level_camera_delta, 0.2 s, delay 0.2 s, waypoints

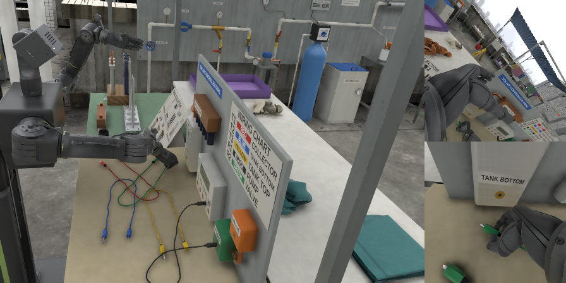R -115 855 1393, 0 88 47, 97 12 -21, 3, tips 15 27 90, 15 49 91, 6 37 56, -8 34 51, -18 34 46. L -308 348 1523, 68 0 -73, -72 -16 -67, 81, tips 13 10 103, 18 -89 104, 3 -89 105, -11 -90 102, -24 -88 86. Base. Camera 879, 4 46 89, 100 -10 0

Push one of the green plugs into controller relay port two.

R520418421509521519497t502512494i502489495m500500498r500501497l500500498 L500500500500500500500 B500501500
